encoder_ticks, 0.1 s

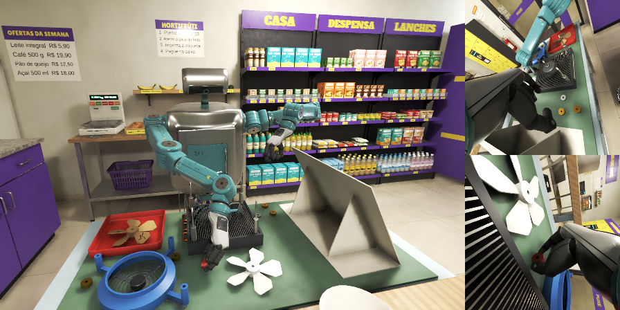R joints 91 -8 -97 37 40 -70 45, 707 -71 808, 5 -50 -87, 100 8 0, 12, tips 15 27 124, 15 64 125, 6 44 66. L joints 146 77 -120 129 109 -57 -6, 419 238 995, 0 -1 -100, -57 82 0, 25, tips 17 -19 107, 17 -74 107, 6 -43 74. Torso joints 212. Base. Camera 1264 -113 1291, -94 20 -28, 21 98 -1
3080,1957,941,2465,2498,1250,2560,12,15,27,124,15,64,125,6,44,66,3706,2924,687,3518,3289,1397,1977,25,17,-19,107,17,-74,107,6,-43,74,212,0,0,2048

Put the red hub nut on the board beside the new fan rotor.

3080,1956,941,2465,2498,1250,2559,0,16,39,120,17,52,121,6,44,63,3706,2924,687,3518,3289,1397,1977,25,17,-18,107,17,-74,107,6,-43,74,212,0,0,2048
